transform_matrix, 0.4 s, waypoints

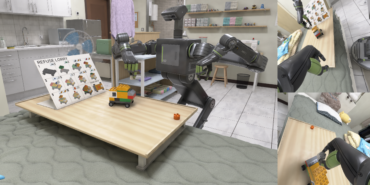R 506 79 293, -1 -1 -100, 27 96 -1, 16, tips 15 25 124, 15 65 125, 7 45 62, -10 43 56, -22 42 50. L 240 356 285, -1 0 -100, -64 77 0, 8, tips 15 -30 124, 15 -63 126, 6 -44 75, -10 -40 66, -22 -39 59. Base. Camera 1209 924 529, -63 -72 -29, -75 66 0
right matrix: -0.963 0.269 -0.008 0.506 0.269 0.963 -0.010 0.079 0.005 -0.012 -1.000 0.293; gripper: 0.016; thumb: 0.015 0.025 0.124; index: 0.015 0.065 0.125; middle: 0.007 0.045 0.062; ring: -0.010 0.043 0.056; little: -0.022 0.042 0.050
left matrix: -0.765 -0.644 -0.009 0.240 -0.644 0.765 -0.002 0.356 0.008 0.004 -1.000 0.285; gripper: 0.008; thumb: 0.015 -0.030 0.124; index: 0.015 -0.063 0.126; middle: 0.006 -0.044 0.075; ring: -0.010 -0.040 0.066; little: -0.022 -0.039 0.059
base: 0.000 0.000 0.000

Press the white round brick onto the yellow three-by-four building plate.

right matrix: -0.758 0.652 -0.025 0.548 0.652 0.758 -0.011 0.015 0.012 -0.025 -1.000 0.293; gripper: 0.000; thumb: 0.017 0.047 0.118; index: 0.018 0.045 0.118; ring: -0.010 0.044 0.055
left matrix: -0.765 -0.644 -0.008 0.240 -0.644 0.765 -0.003 0.356 0.008 0.003 -1.000 0.285; index: 0.015 -0.064 0.125; little: -0.021 -0.039 0.058
base: 0.000 0.000 0.001
